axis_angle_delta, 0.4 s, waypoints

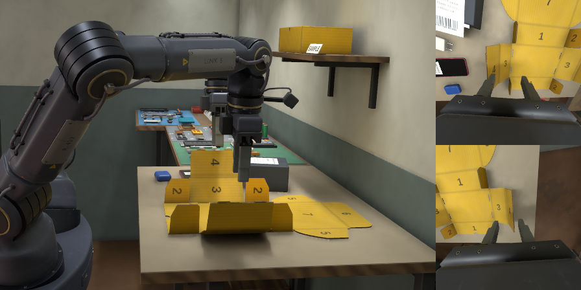R 483 -163 161, 0 10 -99, 1 -99 -10, 42. L 485 166 160, 0 -11 -99, -1 -99 11, 56. Base. Camera 287 -1143 404, 15 97 -19, 99 -14 3

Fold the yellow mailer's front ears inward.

right position: -2.9 0.9 0.5; rotation: -0.05 -0.06 1.00 16.4; gripper: 7.6
left position: 0.4 -4.1 1.0; rotation: -0.12 -0.21 -0.97 17.3; gripper: 1.6
base: 0.0 0.0 0.0
